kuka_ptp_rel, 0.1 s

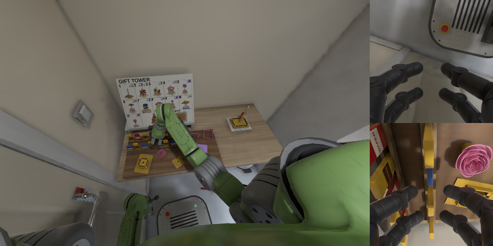R joints -24 -7 61 58 156 125 -8, 484 72 947, 3 37 -93, -99 11 1, 30, tips 18 -23 147, 18 23 146, -18 18 147, -18 -18 147. L joints -4 -57 41 85 23 -81 38, 196 191 678, 0 0 -100, -98 -20 0, 21, tips 18 18 146, 18 -18 147, -18 -18 147, -18 18 147. Torso joints 751. Base. Head -14 53. Camera 103 -17 1589, 58 -14 -80, -24 -97 0

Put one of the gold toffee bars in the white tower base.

R: PTP_REL {A1 -0.02, A2 0.00, A3 -1.00, A4 0.06, A5 0.77, A6 -1.40, A7 0.53}
R: GRIP(30.5)
L: GRIP(20.7)
